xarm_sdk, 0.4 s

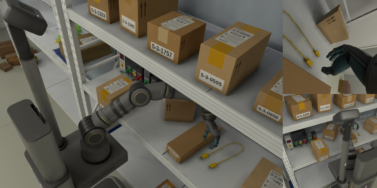R 457 -343 108, -30 8 -95, -23 -97 0, 32, tips 13 17 104, 20 61 105, 5 62 105. Base. Camera -236 -681 1029, 49 57 -66, 76 -65 0
arm.set_servo_cartesian([456.5, -342.8, 107.8, -179.7, 18.1, -13.3])
arm.set_gripper_position(337)
arm.move_thumb(13.0, 16.8, 104.2)
arm.move_index(20.0, 61.2, 105.5)
arm.move_middle(5.2, 61.6, 105.4)
base.move(0.0, 0.0, 0.0)

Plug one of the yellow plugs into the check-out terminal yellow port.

arm.set_servo_cartesian([458.1, -347.0, 77.4, -179.7, 18.1, -13.3])
arm.set_gripper_position(322)
arm.move_thumb(13.0, 17.8, 104.2)
arm.move_index(20.0, 61.1, 105.5)
arm.move_middle(5.2, 60.6, 105.4)
base.move(0.0, -0.2, 0.0)
